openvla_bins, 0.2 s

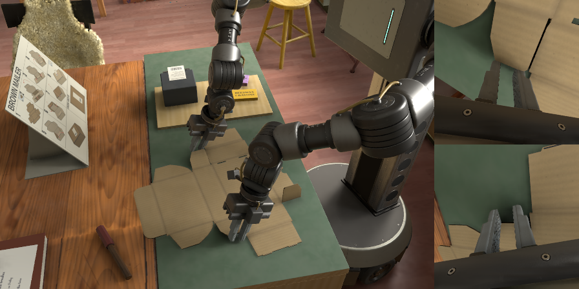R -64 9 1290, -35 68 64, 88 1 47, 18. L 51 232 1047, -26 85 46, 90 4 43, 18. Base. Camera 1670, -4 -73 -69

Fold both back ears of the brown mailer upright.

128 123 122 112 136 123 43 127 122 123 146 126 129 43 128 128 128
